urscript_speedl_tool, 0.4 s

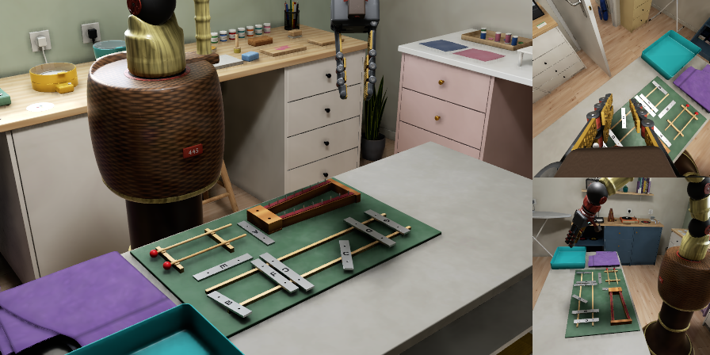R 168 387 1194, -1 84 -55, -100 1 3, 34. Base. Camera 789, -1 44 90, 100 1 0

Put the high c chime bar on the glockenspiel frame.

speedl(in_tool([-0.046, 0.001, 0.073, 0.00, 0.00, 0.00]), a=5)
rq_move(189)
set_base([0.000, 0.000, 0.000])
